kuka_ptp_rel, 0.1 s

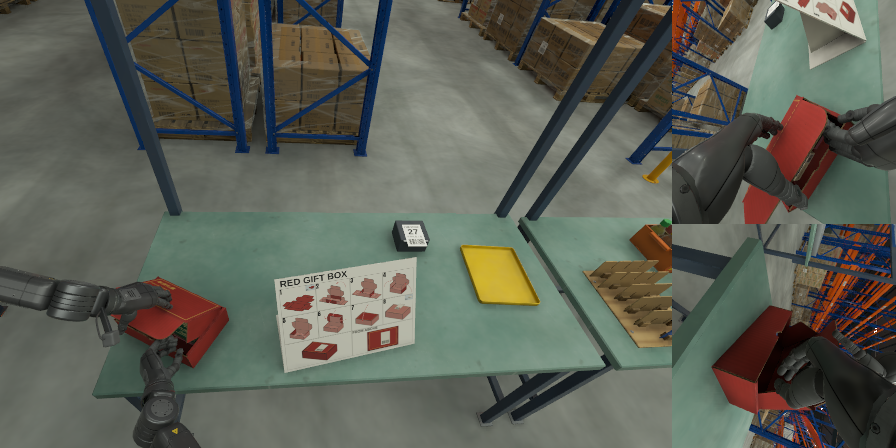R joints 46 62 -70 129 9 -31 -14, 459 -143 120, 88 -4 -48, 4 100 0, 6, tips 16 41 122, 19 62 125, 4 61 124, -12 59 123, -27 60 109. L joints 103 10 -100 94 69 -72 57, 488 -54 194, 0 21 -98, -88 46 10, 96, tips 15 13 123, 21 -107 124, 4 -106 125, -13 -107 122, -28 -104 102. Torso joints 315. Base. Camera 196 -574 1014, 69 13 -71, 28 -96 9

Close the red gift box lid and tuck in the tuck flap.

R: PTP_REL {A1 3.15, A2 2.88, A3 -1.82, A4 0.06, A5 7.17, A6 1.71, A7 -2.82}
R: GRIP(41.4)
R: SET_thumb({thumb_x -0.1, thumb_y -6.2, thumb_z 0.6})
R: SET_index({index_x 0.5, index_y 5.3, index_z 0.0})
R: SET_middle({middle_x 0.0, middle_y 5.4, middle_z 0.5})
R: SET_ring({ring_x 0.0, ring_y 1.8, ring_z -0.1})
R: SET_little({little_x -1.0, little_y 6.0, little_z 0.1})
L: PTP_REL {A1 0.00, A2 -0.04, A3 0.00, A4 -0.05, A5 0.01, A6 0.00, A7 -0.01}
